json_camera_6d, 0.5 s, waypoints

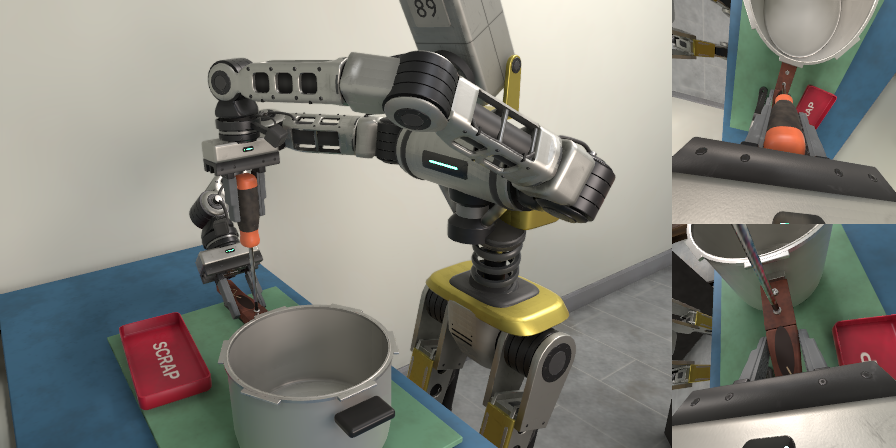R -161 152 1007, 41 86 -31, -84 22 -50, 40. L -146 -22 905, 4 94 35, -80 24 -55, 35. Base. Camera 611, -3 -94 -35
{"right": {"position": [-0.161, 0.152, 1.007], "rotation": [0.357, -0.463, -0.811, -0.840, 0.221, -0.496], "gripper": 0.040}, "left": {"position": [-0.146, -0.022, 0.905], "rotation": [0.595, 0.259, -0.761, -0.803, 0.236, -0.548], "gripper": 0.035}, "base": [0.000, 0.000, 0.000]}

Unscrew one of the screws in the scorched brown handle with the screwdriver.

{"right": {"position": [-0.161, 0.150, 1.007], "rotation": [0.356, -0.466, -0.810, -0.840, 0.221, -0.496], "gripper": 0.030}, "left": {"position": [-0.145, -0.027, 0.903], "rotation": [-0.329, 0.337, -0.882, -0.943, -0.082, 0.321], "gripper": 0.025}, "base": [0.000, 0.000, 0.000]}
